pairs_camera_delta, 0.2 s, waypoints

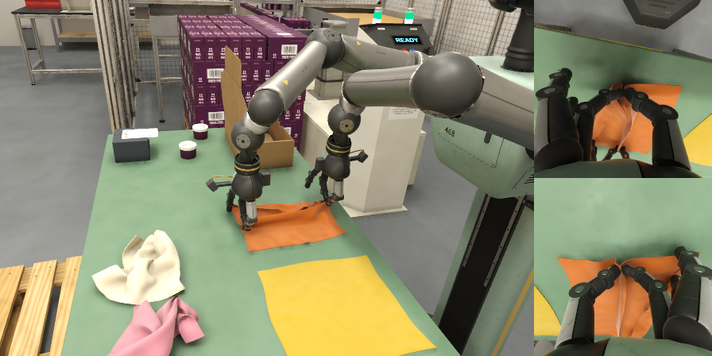R -52 110 979, -4 88 47, -35 -46 82, 0, tips 0 -12 145, 23 78 145, 0 5 146, -23 81 144. L 163 55 1042, -8 83 55, 34 54 -77, 0, tips 0 11 143, 23 -78 145, 0 -5 143, -23 -78 145. Base. Camera 587, 4 -88 -48

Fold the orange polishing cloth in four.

R: position x=+0 y=-1 z=+0 rotation rx=+0.5 ry=+0.0 rz=+0.0 thumb thumb_x=+0 thumb_y=+28 thumb_z=-17 index index_x=+0 index_y=+0 index_z=+0 middle middle_x=+0 middle_y=-39 middle_z=-30 ring ring_x=+0 ring_y=-2 ring_z=+1 | L: position x=-1 y=+0 z=+0 rotation rx=-0.4 ry=+0.1 rz=-0.2 thumb thumb_x=+0 thumb_y=-22 thumb_z=-12 index index_x=+0 index_y=-1 index_z=-1 middle middle_x=+0 middle_y=+30 middle_z=-20 ring ring_x=+0 ring_y=-1 ring_z=+0 | base forward=+0 left=+0 turn_left=+0.0
